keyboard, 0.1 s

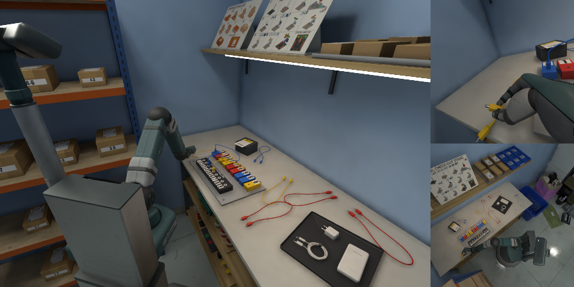R -217 692 1281, -46 52 72, 85 2 53, 2, tips 14 33 125, 16 57 126, 7 45 63. Base. Camera 742, -1 45 89, 100 3 0

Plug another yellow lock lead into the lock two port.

> d1 r2 w1 x2
